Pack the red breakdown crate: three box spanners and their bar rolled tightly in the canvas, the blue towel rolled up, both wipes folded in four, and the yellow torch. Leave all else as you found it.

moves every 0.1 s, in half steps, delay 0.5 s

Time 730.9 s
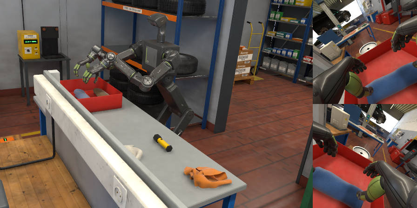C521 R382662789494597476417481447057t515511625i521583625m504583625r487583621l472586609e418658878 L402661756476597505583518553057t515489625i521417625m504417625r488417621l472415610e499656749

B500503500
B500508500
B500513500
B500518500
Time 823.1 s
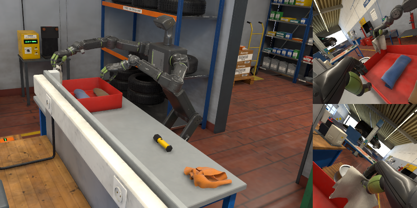C521 R340644769466587464440451437000t516544622i521559626m504560625r487553622l473555609e421612859 L435647731461590516592538513032t515477624i521430625m504430626r487429622l473427609e544640704

hold
R501498504 L500498503
R500498510500502500500 L498498507 B500500502
R500498516 L495498509500502500500 B500500505
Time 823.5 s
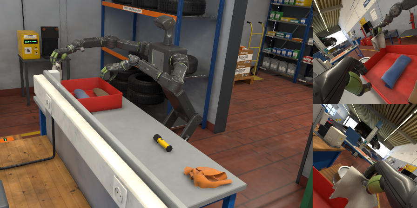C521 R340641769465586464441450437000t516544622i521559626m504560625r487553622l473555609e421611858 L435647731461590516592538513032t515477624i521430625m504430626r487429622l473427609e544640704

R499496521500502500500 L492498512500504500500 B500500507
R494496528500504500500 L489498514500504500500 B500500509
R494496533500506500500e500490518 L487496519500504500500 B500500511
R493498539500506500500e498488523 L484496521500506500500 B500500513
